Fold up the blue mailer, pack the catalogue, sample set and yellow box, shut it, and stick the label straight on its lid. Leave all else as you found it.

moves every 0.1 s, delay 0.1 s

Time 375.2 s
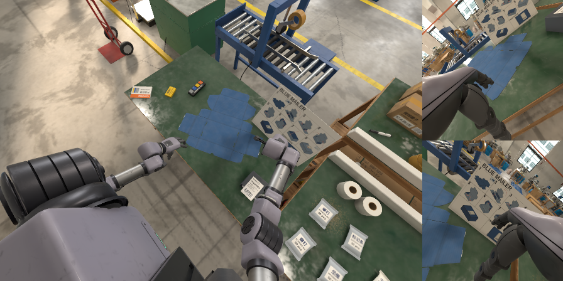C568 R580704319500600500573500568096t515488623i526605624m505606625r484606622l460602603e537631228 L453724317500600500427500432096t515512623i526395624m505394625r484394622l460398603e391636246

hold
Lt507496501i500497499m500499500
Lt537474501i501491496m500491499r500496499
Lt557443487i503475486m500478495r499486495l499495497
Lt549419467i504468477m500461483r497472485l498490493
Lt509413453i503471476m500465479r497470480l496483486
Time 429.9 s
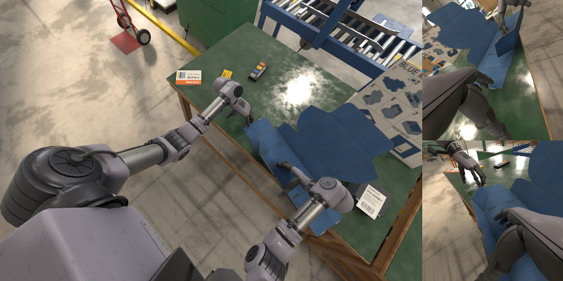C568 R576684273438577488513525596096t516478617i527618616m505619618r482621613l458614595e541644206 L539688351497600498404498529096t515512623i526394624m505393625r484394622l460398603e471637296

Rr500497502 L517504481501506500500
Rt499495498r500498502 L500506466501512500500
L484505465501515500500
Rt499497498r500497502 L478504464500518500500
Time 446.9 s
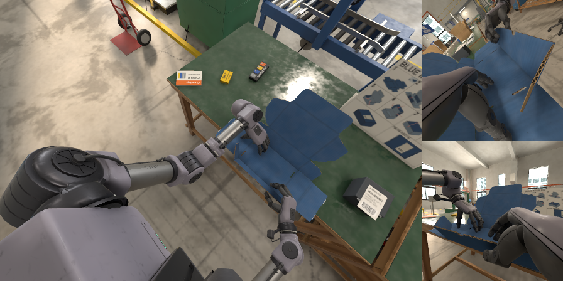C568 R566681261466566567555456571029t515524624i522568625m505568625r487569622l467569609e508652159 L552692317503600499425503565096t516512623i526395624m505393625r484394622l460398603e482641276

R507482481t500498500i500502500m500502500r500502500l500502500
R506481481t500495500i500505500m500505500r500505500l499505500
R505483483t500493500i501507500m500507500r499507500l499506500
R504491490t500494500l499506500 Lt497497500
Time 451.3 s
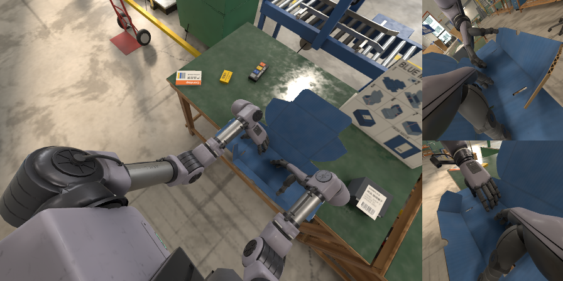C568 R573684275438577483509528596096t515474617i527618616m505620618r483613616l458614594e539643210 L553692317503600499424503565096t515512623i526395624m505394625r484394622l460398603e481641276

Rr498520491
Rr498521489 Lm500504502
Rr498522488
Rr498523488
Rr498523487
Rr498524487
Rr498524486
Rr497524486
Rr497525485
Rr497525485
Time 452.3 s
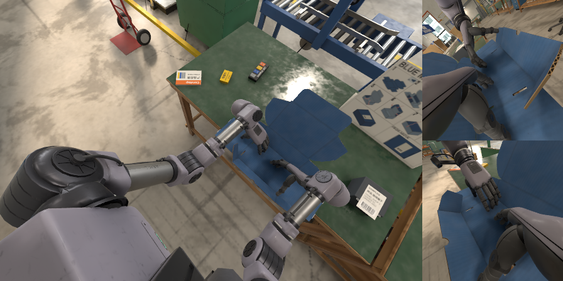C568 R573684275438577483509528596096t515474617i527618616m505620618r483615615l458614594e539643209 L553692317503600499424503565096t515512622i526395624m505394625r484394622l460398603e482641277

Rr497525484
Rr497526484
Lm500503502
hold
hold
hold
Lt498495501
Lm500503503
Lt499495501
Rr497526484
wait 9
Lm500504502
hold
hold
hold
hold
R496512497494501504500
R497501490497506505500 Lt499496501
R497490482500512506500
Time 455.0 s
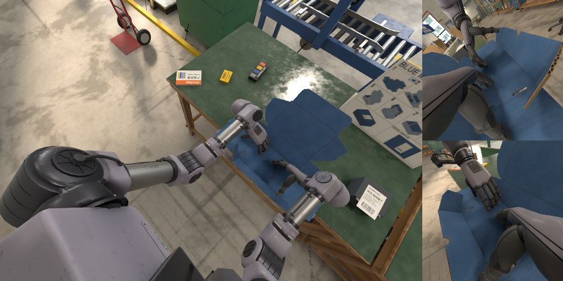C568 R572684275438577484509528596096t515474617i527618616m505620618r483617614l458614594e539643209 L553692317503600499424503565096t515512623i526395624m505393625r484394622l460398603e482641277

R500485477504517503500r500497502 Lm500504502
R500490474507520500500r502486511 Lt500496500
R499498474509521499500r502484512 Lm500504502
R500503475509522497500t501500500r501486508
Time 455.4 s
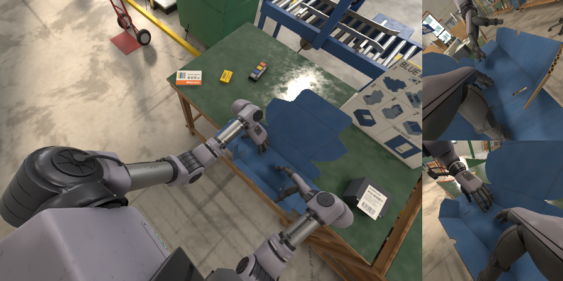C568 R572679267434575504531522593096t515473616i527618616m505620618r481634605l458614594e533650194 L553692317503600499424503565096t515512623i526395624m505393625r484394622l460398603e482641276

R501513477508522497500t500499500 Lt500495501
R503521482507520497500
R508518495504512498500
R512509510500504500500t500501500 Lm500506503
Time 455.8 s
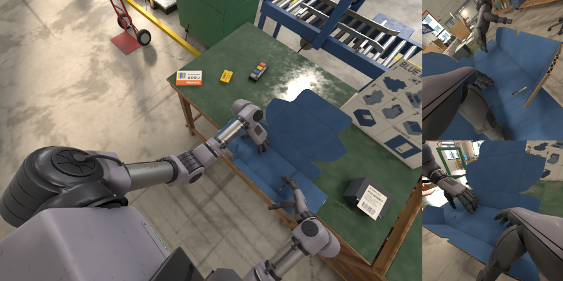C568 R573684259444576533559509580096t515473617i527618616m505620617r482620613l458614594e521654175 L553692317503600499424503565096t515512622i526395624m505393625r484394622l460398603e482641276

R513500520497496502500
R510495523495489504500
R504497524493484504500
R496500522492480504500t496501500
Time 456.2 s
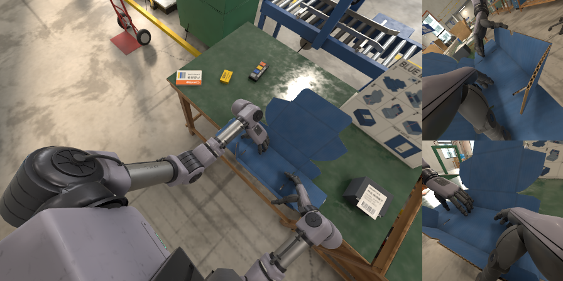C568 R577685264442575530557512581096t518473616i527618616m505620617r482620613l458614594e529652184 L553692317503600499424503565096t515512622i526395624m505393625r484394622l460398603e482641277

R489502515491478503500t496501500
R486503510491478503500
R484506507491478503500r500499501
R484510504490479503500
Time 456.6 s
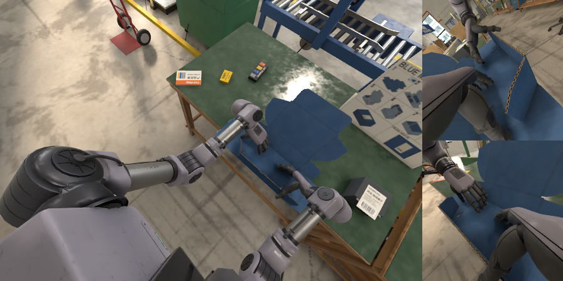C568 R575684272433574498527527593096t514475617i527618616m505620617r482620612l458614594e538647201 L553692317503600499424503565096t515512622i526395624m505394625r484394622l460398603e482641276

R485517500491487503500 Lm500505502
R486523496493494505500 Lm500504502
R486524493t499499500r500502502
Rr500504502 Lm500503502
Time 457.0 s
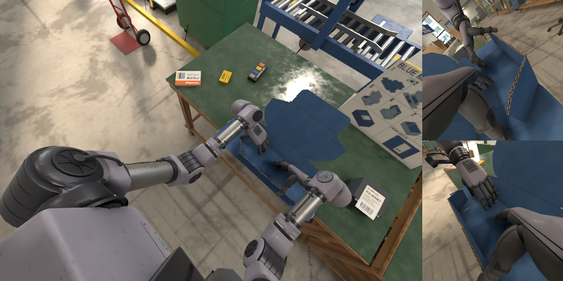C568 R574684274436575482511532594096t515475617i527618616m505620617r483616613l458614594e540643209 L553692317503600499425503566096t516512622i526395624m505395625r484394622l460398603e481641276

R484523491492498507500t497500500r500506501
R484523491t496502501 Lt498495501
Rr499508500 Lm500502502
Rt495503501 Lt497495501
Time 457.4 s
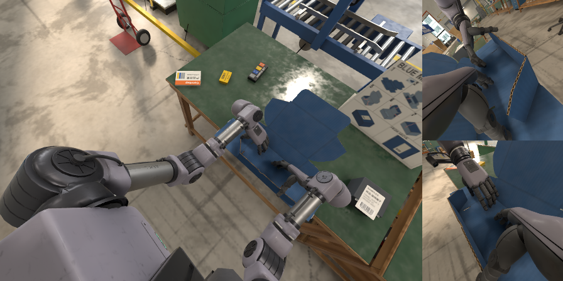C568 R574684274438577483511530595096t517471616i527618616m505620617r483614615l458614594e539643209 L553692317503600499425503566096t516512622i526395624m505395625r484394622l460398603e481641276

Rr499509499
Rt495504501r499510498
Rt494503501r499511497 Lm500501502
Rr499512497
Rt494502500r499513496 Lt497495501
Rr499514496 Lm500500503
Rt494502500r499514495 Lt496495501
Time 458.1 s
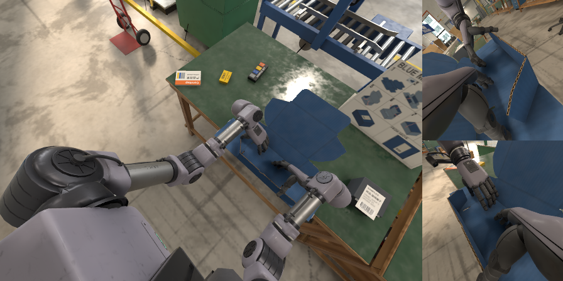C568 R574684274438577484512530595096t516475617i527618616m505620617r483615615l458614594e539643209 L553692317503600499424503565096t516512622i526395624m505395625r484394622l460398603e481641276

Rr499515494
Rr498516493 Lt497495501
Rt494499500 Lm500499502
Rt494499499r498517492 Lm500499501
Lt497496501
R496502499500500500500r498518491 L496501498500500500500m500498501
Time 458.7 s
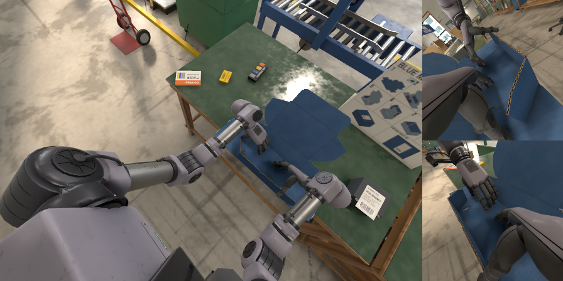C568 R574684274438577484512530595096t515473616i527618616m505620617r483616615l458614594e539643209 L553692317503600499424503565096t515511622i526395624m505395626r484394622l460398603e481641276

hold
Rt496499500r500501499 L498503499t499497500m500499499
Rt497498499r501489505 Lt502499500m500501499
Rt498499500r501488506 Lt502499500m500501499
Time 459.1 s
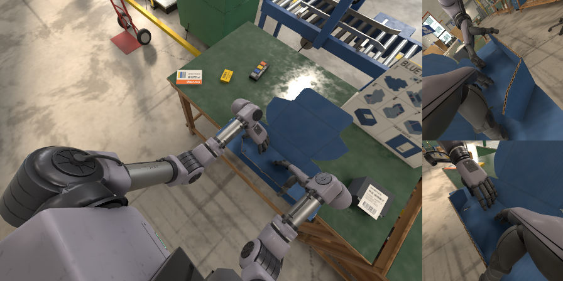C568 R574683274440578485514528595096t512475617i527618616m505620617r481632607l458614594e538643209 L553691317504600499424503565096t512509623i526395624m505393627r484394622l460398603e482641277

Rt500501500 Lt502499500
R499502499t501502501r500497501 Lt503499501
Rt501500500 Lt504499501
Rt502501500r500499500
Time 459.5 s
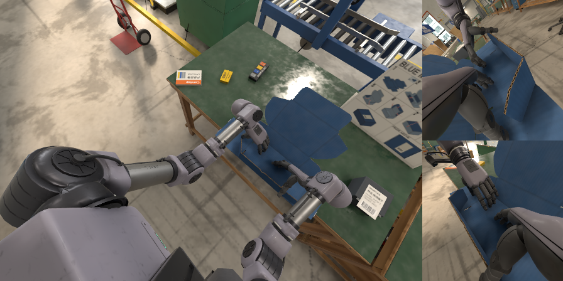C568 R574683274439577484512530595096t512474616i527618616m505620617r482621613l458614594e539643209 L553691317503600499424503565096t513509622i526395624m505394626r484394622l460398603e482641277

L499499500t503499500
R499500499 L498489500499499500500
R499498499t501500500 L496479504500498500500t501501500
Rt501498499 L490475514500496500500t499503500
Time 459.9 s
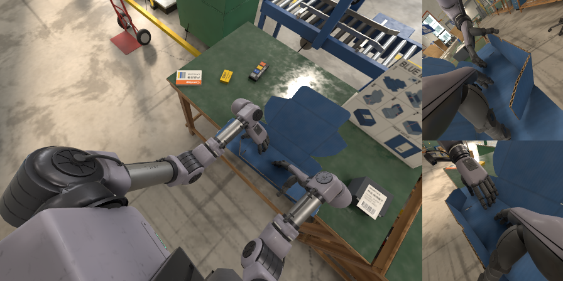C568 R573683274438577484512530595096t514476617i527618616m505620617r483619613l458614594e539643209 L552689317503600499424503565096t516508623i526395624m505394626r484394622l460398603e482641276

L482478523500495500500t499503500
L475481529500495500500t499502500
L471485529499496500500
Rt500498499 L469489527499497500500
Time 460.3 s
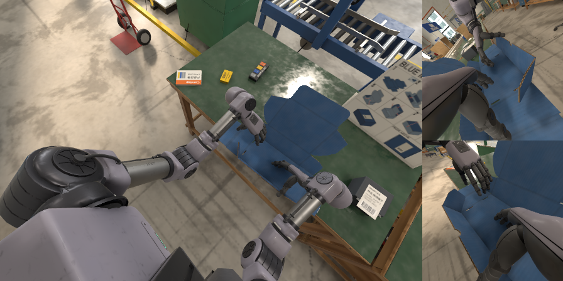C568 R573683274438577484512530595096t515475617i527618616m505620617r483619613l458614594e539643209 L545679326503600500420503560096t516512623i526395624m505394626r484394622l460398603e476642282

L466493522
Rt499497499 L461497514500499500500
Rt499498499 L461503502
L470509487
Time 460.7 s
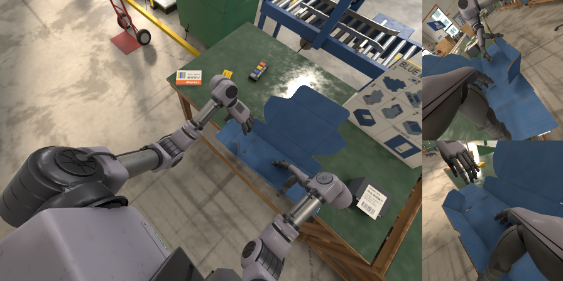C568 R573683274438577484512530595096t515474617i527618616m505620617r483619613l458614594e539643209 L530675335503600499418503557096t515512623i526395624m505394626r484394622l460398603e461643291

L481515478
Rt500501500 L496523479
L511526485
Rt500499500 L522517486500501500500
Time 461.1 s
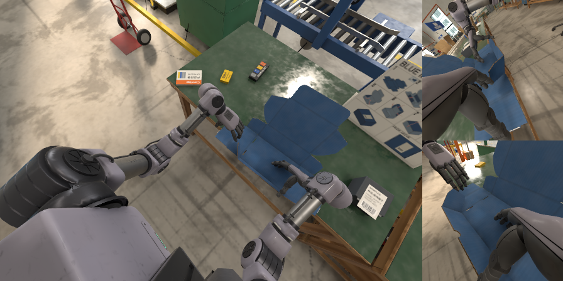C568 R573683274438577484512530595096t515475617i527618616m505620617r483619613l458614594e539643209 L521681328504600499418503557096t515512623i526395624m505394626r484394622l460398603e451648285

L528507484
L530503482500501500500
L529501480500502500500
L524500478500503500500
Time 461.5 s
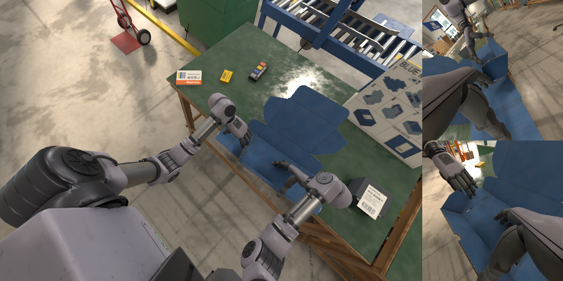C568 R573683274438577484512530595096t515474617i527618616m505620617r483619613l458614594e539643209 L532686321504600499419504558096t515512623i526395625m505394626r484394622l460398603e462648277

L517500475500504500500
L506500474500503500500i500499500
L497500478501502500500
L496501489
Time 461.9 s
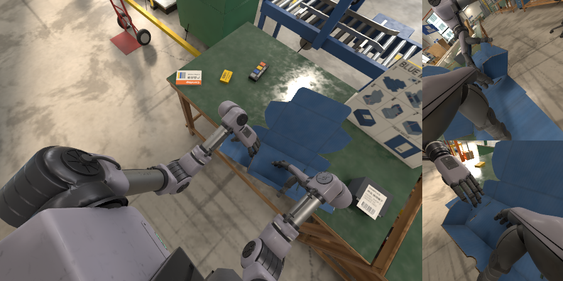C568 R573683274438577484512530595096t515474617i527618616m505620617r483619613l458614594e538643209 L540686310504600498422504562096t515512623i526395624m505394626r484394622l460398603e470648268

L498501496
hold
hold
L500500500
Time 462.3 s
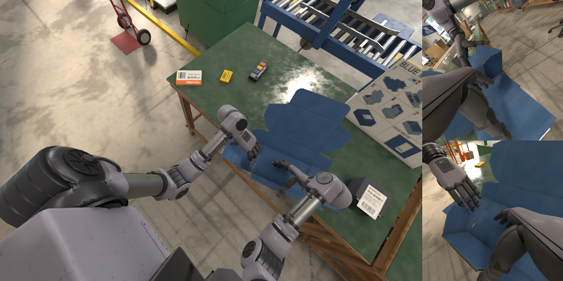C568 R573683274438577484512530595096t515474617i527618616m505620617r483619613l458614594e539643209 L539686307504600499422503563096t515512623i526396625m505394626r484394622l460398603e470649264

hold
hold
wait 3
L502500499
hold
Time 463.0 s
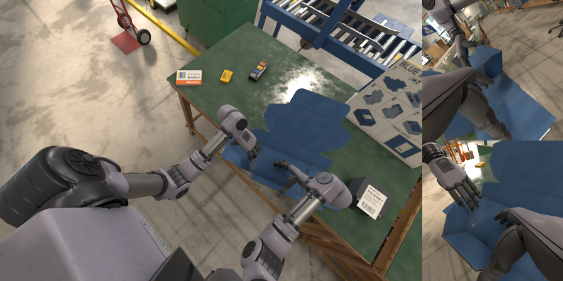C568 R573683274438577484512530595096t515474617i527618616m505620617r483619613l458614594e539643209 L539686307503600499422503563096t515512623i526396625m505394626r484394622l460398603e470649264

hold
hold
hold
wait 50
R502487496503501500500t500501500i500498501m500497502r500499501l501498502 L500496504
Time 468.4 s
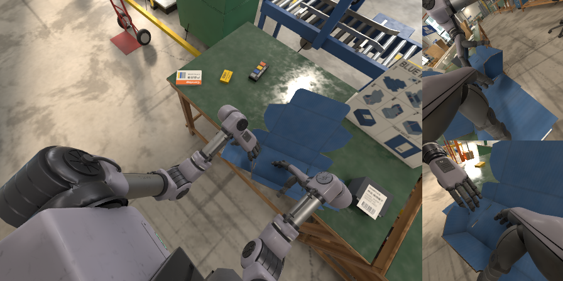C568 R573683274438577484512530595096t515474617i527618616m505620617r483619613l458614594e539643209 L539686307503600499422503563096t515512623i526396625m505394626r484394622l460398603e471648264

R505476492506502500500t500505501i499495504m500493504r500495504l501495504 L500492507
R511481484513504499500t500508503i499492506m500491506r501492506l502492506 L501489508
R516491476519506498500t500510505i499490507m500489506r501490506l502491507 L501487507
R517496470521506499500t500511505i499489505m500489503r501489505l502491506 L500485503
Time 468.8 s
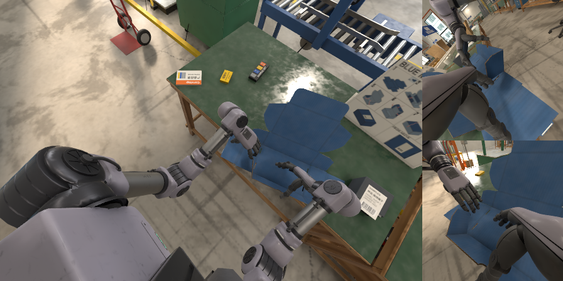C568 R575677272439578491514523596096t515477617i527616619m505615620r483617616l458611597e539646202 L539684309503600499422503563096t515512623i526396625m505394626r484394622l460398603e471648267

R517496472522506499500t500506503i499489503m500489501r501489503l502491505 L500482501
R518496473523507499500t500501500i499490501m500489500r501489501l502492504 L501480502
R517497472523507499500t500499500i499492500m500489501r501490500l501494503 L501481502
R517497472522507499500t500503501i499493499m500489501r501490500 L502482502
